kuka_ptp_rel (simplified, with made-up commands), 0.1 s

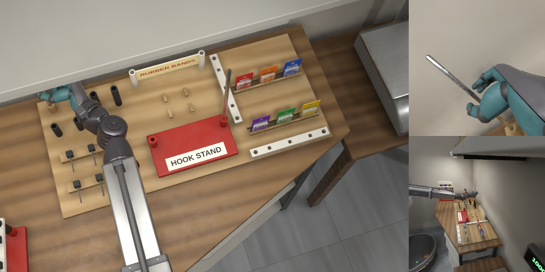R joints 6 78 223 108 -31 -25, 930 54 182, 49 87 -5, 87 -49 4, 32, tips 15 25 122, 24 71 123, 7 72 123, -9 31 78, -19 32 71. Torso joints 636. Camera 230 -79 1324, 33 -15 -93, -39 -92 1

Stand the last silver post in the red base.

GRIP(31.9)
